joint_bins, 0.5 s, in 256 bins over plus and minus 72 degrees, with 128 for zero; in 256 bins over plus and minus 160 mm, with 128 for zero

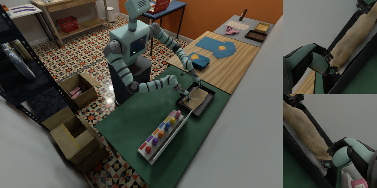R joints 60 22 -54 82 26 -76 82, 629 -14 46, 33 -1 -94, 93 16 32, 25, tips 13 20 105, 17 57 105, 3 57 106. L joints 45 41 -40 94 33 -62 61, 631 178 48, 33 -1 -94, -93 19 -33, 27, tips 13 -19 105, 18 -59 105, 4 -59 105. Torso joints 227. Base. Camera 777 -708 848, -42 48 -77, 74 67 1

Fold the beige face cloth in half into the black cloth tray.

130 132 138 145 153 106 128 72 128 129 128 128 128 128 128 128 128 132 136 134 143 156 106 133 84 128 127 128 128 128 128 128 128 128 128 128 128 128
